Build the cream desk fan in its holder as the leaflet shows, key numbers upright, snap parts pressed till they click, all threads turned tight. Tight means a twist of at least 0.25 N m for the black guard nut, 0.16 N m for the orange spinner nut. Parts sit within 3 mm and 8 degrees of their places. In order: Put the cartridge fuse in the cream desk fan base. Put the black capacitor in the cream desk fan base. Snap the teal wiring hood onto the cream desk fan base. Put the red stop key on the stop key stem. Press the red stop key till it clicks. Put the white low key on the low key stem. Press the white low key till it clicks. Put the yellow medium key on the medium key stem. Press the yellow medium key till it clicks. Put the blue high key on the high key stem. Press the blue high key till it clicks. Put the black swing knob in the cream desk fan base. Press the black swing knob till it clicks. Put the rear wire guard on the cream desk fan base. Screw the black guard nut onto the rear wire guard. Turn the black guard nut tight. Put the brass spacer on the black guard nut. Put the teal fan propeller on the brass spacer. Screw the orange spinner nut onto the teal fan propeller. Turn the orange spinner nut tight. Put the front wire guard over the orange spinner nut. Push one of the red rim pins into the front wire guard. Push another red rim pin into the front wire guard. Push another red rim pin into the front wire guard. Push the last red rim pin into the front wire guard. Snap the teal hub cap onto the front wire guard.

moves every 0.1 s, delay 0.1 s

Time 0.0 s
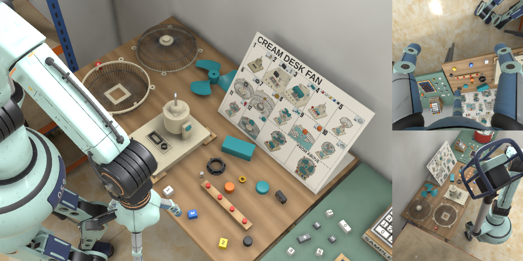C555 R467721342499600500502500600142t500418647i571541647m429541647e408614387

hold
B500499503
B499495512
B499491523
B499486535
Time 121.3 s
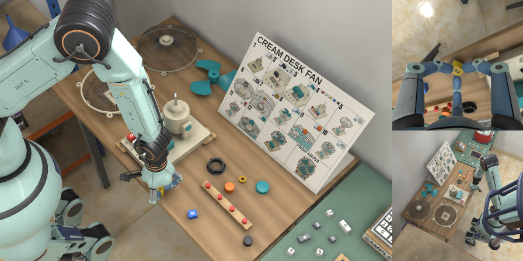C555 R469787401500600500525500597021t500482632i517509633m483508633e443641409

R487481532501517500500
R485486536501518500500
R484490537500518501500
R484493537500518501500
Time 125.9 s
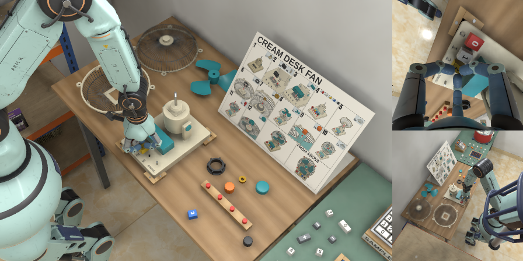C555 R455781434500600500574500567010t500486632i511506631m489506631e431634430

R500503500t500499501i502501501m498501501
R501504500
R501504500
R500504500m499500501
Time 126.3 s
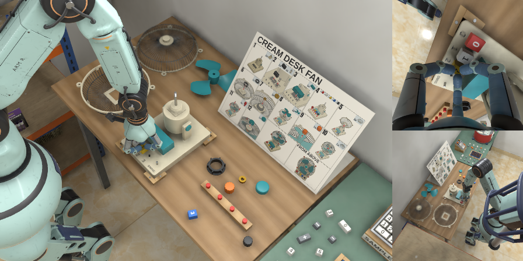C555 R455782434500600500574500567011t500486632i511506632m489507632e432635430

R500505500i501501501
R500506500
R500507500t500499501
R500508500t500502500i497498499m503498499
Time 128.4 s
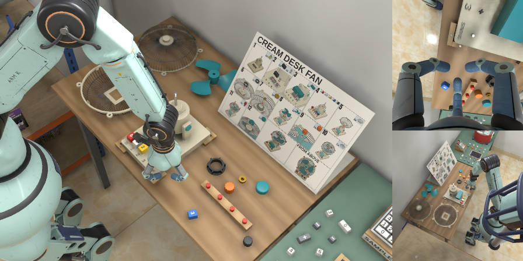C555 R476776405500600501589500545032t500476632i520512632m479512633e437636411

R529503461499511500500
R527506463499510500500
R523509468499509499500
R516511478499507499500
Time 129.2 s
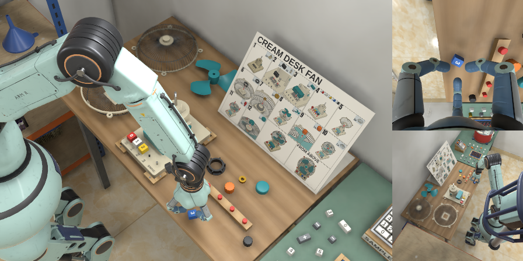C555 R493782382500600500597500523032t500476632i520512632m479512633e447647398

hold
hold
hold
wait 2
R500505500
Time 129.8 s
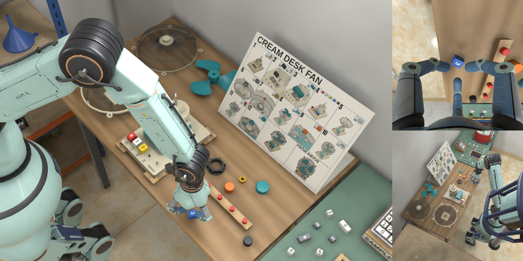C555 R493783382500600499597500523032t500476632i520512632m479512633e447648398

R499510500501500500500
R499513500
R500513500
R500510500
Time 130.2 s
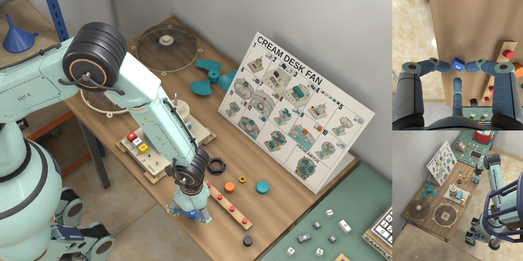C555 R493787382500600500597500523032t500476632i520512632m479512633e449650398

R500505500
R501502500
R500502500
R500501500
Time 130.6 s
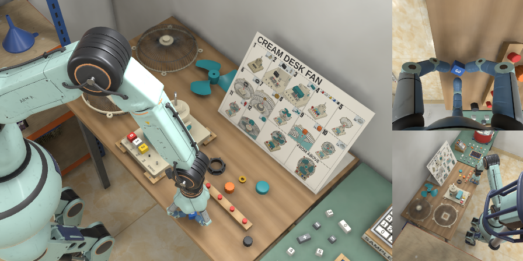C555 R493790383500600500597500522032t500476632i520512632m479512633e450652397

hold
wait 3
Rt500506500i496497500m504498500
hold
Rt500505500i496497500m504498500
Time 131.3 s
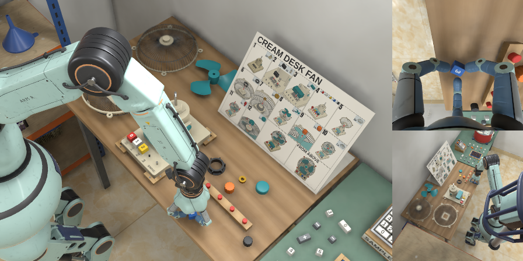C555 R493790383500600500597500523027t500479633i519511633m481511633e451652397

Rt500503500i496498500m505497500
Rt500503500i496498500
Rt500503500i500501500m500500499
Rt500500499i497499498m503499498
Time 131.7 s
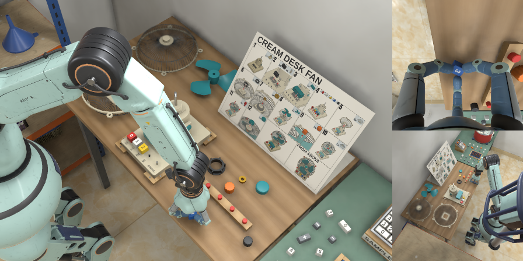C555 R493790383500600500597500523021t500483633i517509634m483509634e451652397

Rt500502498i494497496m506497496
Rt500502497i492495495m508496495
Ri492496496
R498496502500499500500t500503498
R495488506500498500500i492497496m508497496
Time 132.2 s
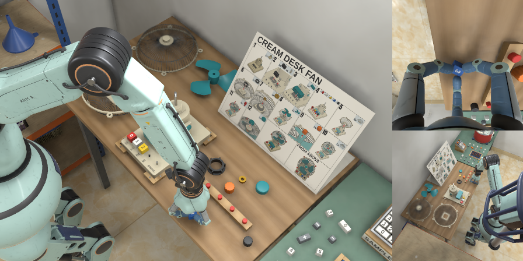C555 R493790383500600500597500523020t500483632i517508633m483508633e451652397

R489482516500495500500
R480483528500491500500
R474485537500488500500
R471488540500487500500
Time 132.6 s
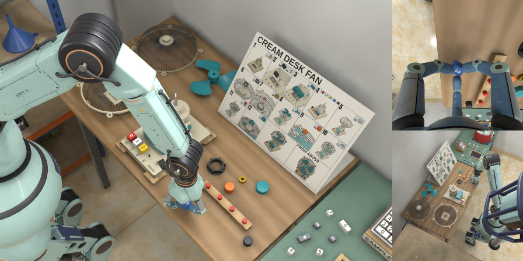C555 R488783389500600500595499530020t500483632i517508633m483508633e446645402

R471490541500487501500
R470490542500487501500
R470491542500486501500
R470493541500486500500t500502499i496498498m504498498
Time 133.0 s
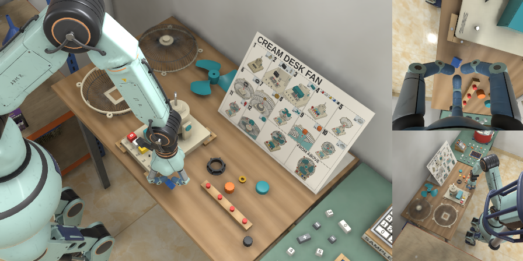C555 R475779407500600500587500549011t500486630i511506631m488506630e438637413

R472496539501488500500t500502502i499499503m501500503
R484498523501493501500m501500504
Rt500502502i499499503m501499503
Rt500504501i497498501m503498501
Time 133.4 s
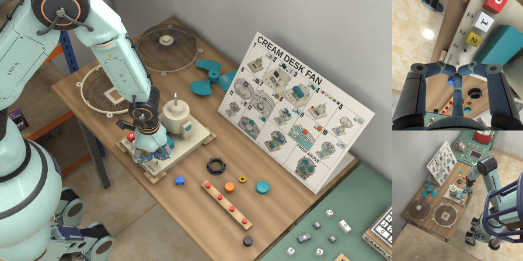C555 R464776422501600500578500563006t500488632i509505632m491505632e432633422

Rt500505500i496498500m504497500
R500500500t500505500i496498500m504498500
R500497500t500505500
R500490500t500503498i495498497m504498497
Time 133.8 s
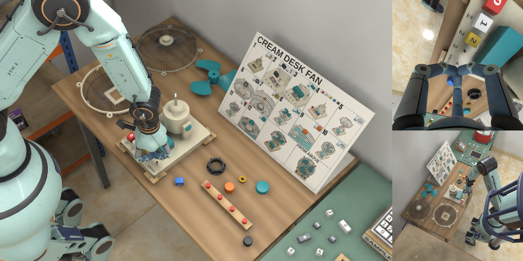C555 R464776422500600500578500563000t500492633i507504634m493504634e432633422

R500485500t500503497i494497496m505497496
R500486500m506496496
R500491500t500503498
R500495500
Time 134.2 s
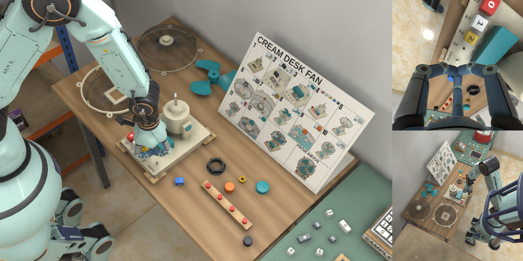C555 R464771422500600500578500563000t500492633i507503634m493504634e428629421

R500499500
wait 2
Rt500502499i495498497m504498497
Rt500491507i506504506m494504506
Rt500467516i527516516m473516516
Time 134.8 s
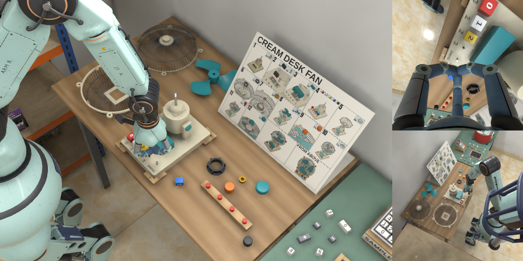C555 R464770422500600500578500563000t500492634i507503634m494504634e427628421

Rt500448516i549529516m451529516
Rt500445507i553531506m450529507
Rt500460498i535520498m466520498
Rt500477495i520512494m479512494
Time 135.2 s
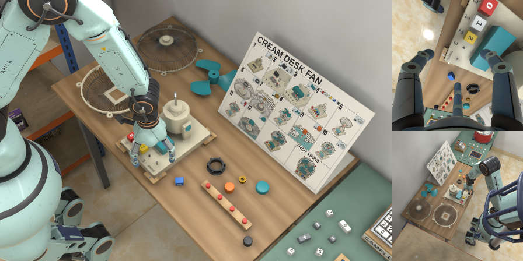C555 R464770422500600500578500563115t500434651i557533651m444532651e427629421

hold
Ri505503498
hold
R501497499500499499500t500510501i492495500m508495500
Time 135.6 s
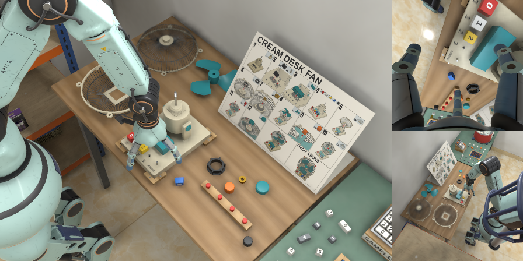C555 R464770422500600500578500563142t500418647i570541647m430541647e427629421

R502491498501498498500t500515500i490494500m511494500
R503489496503495497500i491494500m510494500
R506493492505491495500t500507499i491495499m509494499
R509499490507488493500t500504500i490495500m510494500
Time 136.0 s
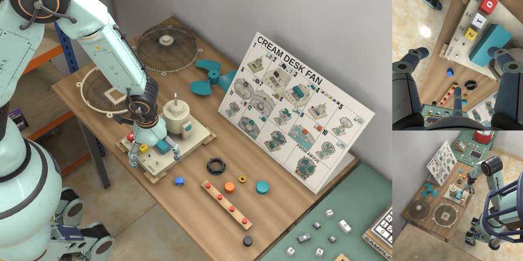C555 R465767421504600504574495567120t500433647i560534647m442534647e425626419

R510502489508486492500t500504500i490495500m510494500
R510503488508486493500t500505500i490494500m511494500
R509504488509486493500t500507500i490494500m511494500
R510505489509486493500t500508500i490494500m511494500
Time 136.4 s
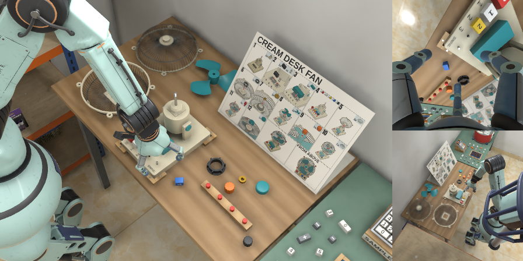C555 R470768417512598517558479579097t500439647i547527647m454526646e426627413

R511505489509485493500t500509500i490494500m510494500
R511505489510485494500t500509500i490494500m510494500
R511505490511486495500t500509500i490494500m510494500
R510506490511486495500t500511500i489494500m510494500
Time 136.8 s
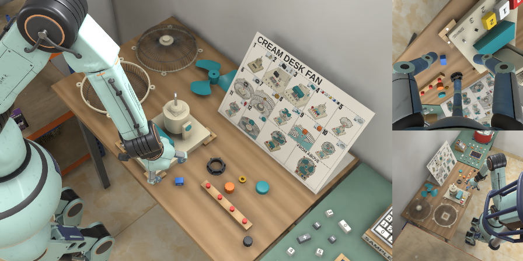C555 R475770413515592535538462584070t500450647i535520647m467519647e432631405

R510506490510487496500t500512500i495497500m504498500
R510506490511487497500t500512500i495497500m504498500
R510507490511486497500t500509500i499499500m501500500
R510508489511486497500t500503499i493496499m506496499
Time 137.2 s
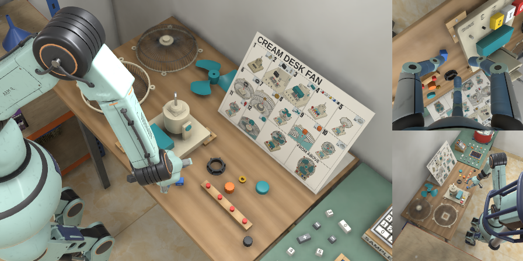C555 R479772409511584552518446583049t500465647i527516647m474515647e440638395

R510508490511486498500t500503500i498499500m501499500
R509509492511487499500t500503499i497498499m502498499
R506509494509490500500t500502500i501501500m498501500
R503507497507493500500t500502500
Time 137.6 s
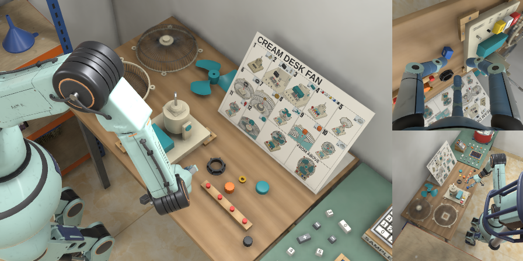C555 R483775405501575567501433575041t500469646i524514646m476513646e447650386

R501505499504495500500
R500503499502497500500
R500501500
hold
